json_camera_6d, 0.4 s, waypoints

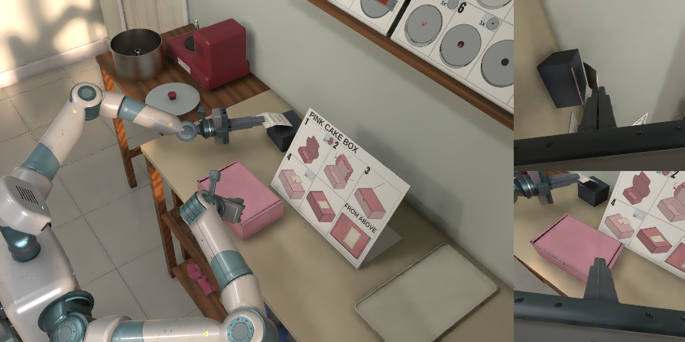R -52 91 1559, 35 -1 94, 89 32 -32, 0. L 14 -174 1880, 98 -15 15, 0 -70 -71, 0. Base. Camera 2156, 0 -70 -71
{"right": {"position": [-0.052, 0.091, 1.559], "rotation": [0.296, -0.947, -0.123, 0.890, 0.320, -0.325], "gripper": 0.000}, "left": {"position": [0.014, -0.174, 1.880], "rotation": [-0.212, -0.694, 0.688, -0.004, -0.703, -0.711], "gripper": 0.000}, "base": [0.000, 0.000, 0.000]}

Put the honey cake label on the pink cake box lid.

{"right": {"position": [-0.052, 0.091, 1.560], "rotation": [0.299, -0.946, -0.126, 0.886, 0.324, -0.330], "gripper": 0.000}, "left": {"position": [0.010, -0.208, 1.843], "rotation": [-0.211, -0.696, 0.686, 0.001, -0.702, -0.712], "gripper": 0.000}, "base": [0.000, 0.000, 0.000]}
